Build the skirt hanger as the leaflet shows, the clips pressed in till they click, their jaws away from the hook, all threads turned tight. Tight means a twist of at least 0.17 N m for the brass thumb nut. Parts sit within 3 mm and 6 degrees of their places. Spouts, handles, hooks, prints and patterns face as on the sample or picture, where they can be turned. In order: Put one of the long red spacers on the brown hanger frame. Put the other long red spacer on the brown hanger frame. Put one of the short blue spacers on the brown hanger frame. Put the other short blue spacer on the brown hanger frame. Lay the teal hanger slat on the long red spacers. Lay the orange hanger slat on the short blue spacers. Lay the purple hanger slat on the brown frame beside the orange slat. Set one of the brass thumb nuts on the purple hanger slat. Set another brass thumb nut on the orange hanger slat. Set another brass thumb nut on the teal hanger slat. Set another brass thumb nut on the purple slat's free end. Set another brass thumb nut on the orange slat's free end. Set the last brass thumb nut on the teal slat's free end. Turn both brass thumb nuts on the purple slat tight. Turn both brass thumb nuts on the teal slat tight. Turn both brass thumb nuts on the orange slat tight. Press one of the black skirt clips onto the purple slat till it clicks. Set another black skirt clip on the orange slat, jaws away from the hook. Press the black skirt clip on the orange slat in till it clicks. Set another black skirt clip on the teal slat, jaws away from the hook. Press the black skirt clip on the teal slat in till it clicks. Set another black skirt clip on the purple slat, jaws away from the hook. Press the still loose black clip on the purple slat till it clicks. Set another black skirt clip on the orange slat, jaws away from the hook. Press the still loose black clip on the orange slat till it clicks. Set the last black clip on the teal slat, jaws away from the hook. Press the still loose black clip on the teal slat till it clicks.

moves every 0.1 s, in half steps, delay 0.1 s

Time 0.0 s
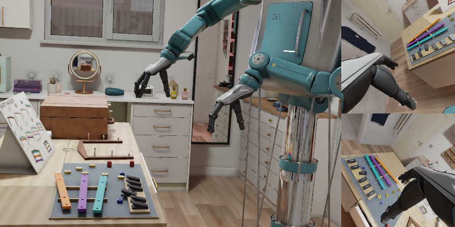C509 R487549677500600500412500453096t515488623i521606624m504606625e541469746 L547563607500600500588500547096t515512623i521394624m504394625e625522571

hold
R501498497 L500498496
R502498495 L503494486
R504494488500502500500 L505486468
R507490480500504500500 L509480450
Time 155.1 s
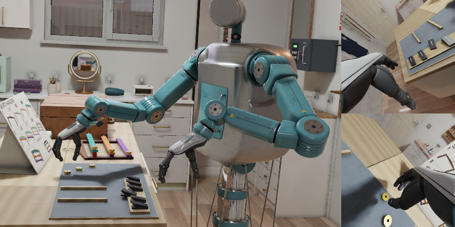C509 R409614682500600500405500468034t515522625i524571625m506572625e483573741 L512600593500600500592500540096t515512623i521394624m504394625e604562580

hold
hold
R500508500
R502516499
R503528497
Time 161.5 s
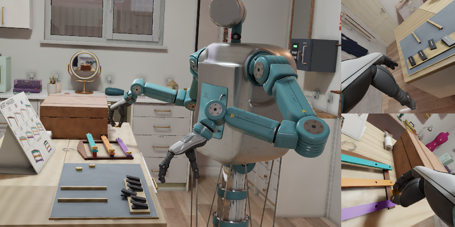C509 R439605823500600500411500546017t514531624i523563625m506564625e533567807 L512600593500600500592500540096t515512623i521394624m504394625e604562580

R509524548e504496505
R506538528502504499500e504502499
R502536512e502506495
R501526502
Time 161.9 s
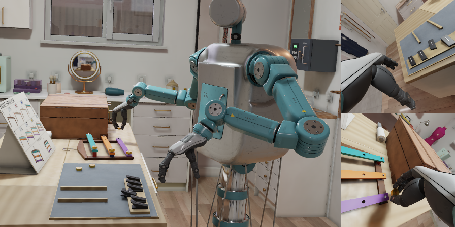C509 R442610835500600500414500551017t514532624i524563625m506564625e534566808 L512600593500600500592500540096t515512623i521394624m504394625e604562579

R500514500
hold
hold
Rt502510497
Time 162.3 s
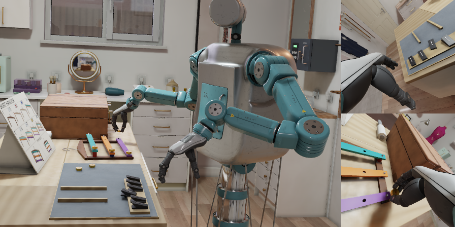C509 R442614835501600500414500552017t514532624i524563625m506564625e534567807 L512600593500600500592500540096t515512623i521394624m504394625e604562579

hold
R499502498
R499508498
R497518497
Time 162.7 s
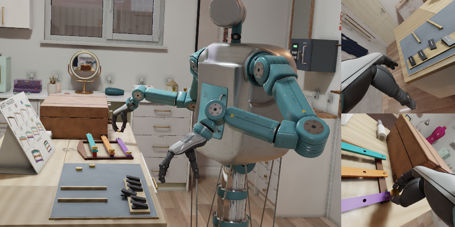C509 R442614835500600500414500552016t515532624i524563625m506564625e534567807 L512600593500600500592500540096t515512623i521394624m504394625e604562579

R496526495
R498526494
R499520496
R500512500
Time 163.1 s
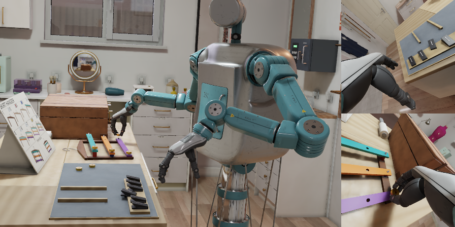C509 R441619834501600500414500552016t515532624i524563625m506564625e533569806 L512600593500600500592500540096t515512623i521394624m504394625e604562579

R500510500
R500510500
R500508500
R500506500
